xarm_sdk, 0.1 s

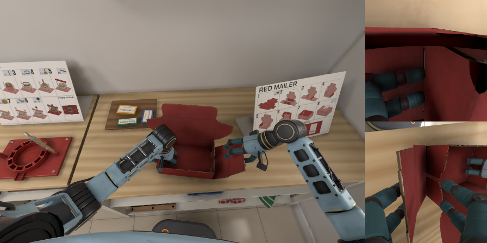R 404 -161 111, 0 52 -85, 0 85 52, 44, tips 18 -31 131, 19 30 131, -19 30 131, -19 -31 131. L 402 125 -9, 1 13 -99, 1 99 13, 6, tips 19 14 108, 19 -8 104, -19 -9 104, -19 14 108. Base. Head 6 54. Camera 122 6 689, 59 6 -81, 10 -99 0
right.set_servo_cartesian([403.9, -160.8, 111.3, 148.4, 0.3, 179.9])
right.set_gripper_position(336)
right.move_thumb(18.4, -30.5, 131.0)
right.move_index(18.6, 29.8, 130.9)
right.move_middle(-18.6, 29.8, 131.2)
right.move_ring(-18.6, -31.0, 131.0)
left.set_servo_cartesian([402.1, 124.8, -9.3, 172.8, 0.5, 179.6])
left.set_gripper_position(44)
left.move_thumb(18.5, 13.7, 108.2)
left.move_index(18.6, -8.4, 103.7)
left.move_middle(-18.6, -8.6, 104.0)
left.move_ring(-18.6, 13.8, 108.1)
base.move(0.0, 0.0, 0.0)
head.move(5.8, 53.9)

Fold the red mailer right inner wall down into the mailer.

right.set_servo_cartesian([404.7, -104.3, 138.9, 148.1, 0.1, 180.0])
right.set_gripper_position(328)
right.move_thumb(18.4, -29.9, 131.0)
right.move_index(18.6, 29.6, 131.0)
right.move_middle(-18.6, 29.6, 131.2)
right.move_ring(-18.6, -29.8, 130.9)
left.set_servo_cartesian([400.9, 125.6, -18.4, 172.7, 0.0, 179.7])
left.move_thumb(18.5, 10.9, 107.2)
left.move_index(18.6, -9.5, 106.9)
left.move_middle(-18.6, -9.7, 107.1)
left.move_ring(-18.6, 11.2, 107.1)
base.move(0.0, 0.1, 0.0)
